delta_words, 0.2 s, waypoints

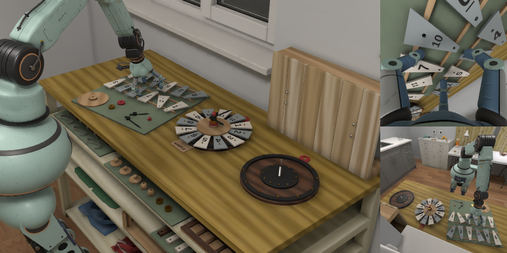R -176 931 1883, 21 94 26, 60 -34 72, 88, tips 0 -50 147, 46 26 147, -46 26 147. Base. Camera 974, 0 51 86, 100 0 0

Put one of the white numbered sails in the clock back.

R left 14 down 2 near 18 ccw 1 open 3t500497500i501501500m499500500 B499500500
